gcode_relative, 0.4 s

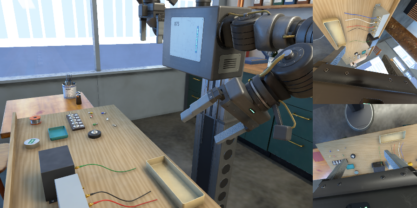R 314 29 447, 0 0 -100, 0 100 0, 110. L 428 468 294, 44 -59 -67, 79 -9 60, 110. Base. Camera 758 802 512, -49 -80 -34, -86 52 2

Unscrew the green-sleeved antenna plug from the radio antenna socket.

T2 G91 G1 X61.4 Y-87.3 Z-10.9 A7.7 B-7.8 C-19.7 S110.0
